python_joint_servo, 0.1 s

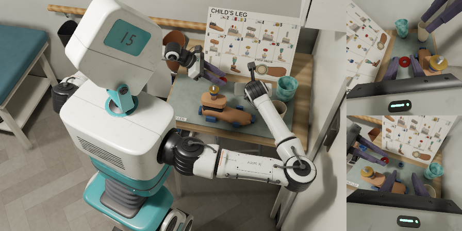R joints 78 75 -75 124 -111 55 30, 524 -243 205, 64 30 -71, 43 -90 0, 54. L joints 68 20 -73 90 -113 48 2, 564 -110 150, 35 -69 -63, -89 -45 0, 41. Torso joints 375. Base. Camera -400 -527 1285, 49 35 -80, 51 -86 -7
right.servo_j([1.362, 1.301, -1.302, 2.171, -1.936, 0.954, 0.521])
right.gripper.move(0.054)
left.servo_j([1.191, 0.350, -1.269, 1.563, -1.968, 0.834, 0.039])
left.gripper.move(0.041)
torso.move(0.375)
base.move(0.000, 0.000, 0.000)

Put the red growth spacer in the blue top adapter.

right.servo_j([1.362, 1.301, -1.302, 2.171, -1.937, 0.955, 0.521])
left.servo_j([1.243, 0.370, -1.240, 1.704, -2.036, 0.931, 0.234])
left.gripper.move(0.031)
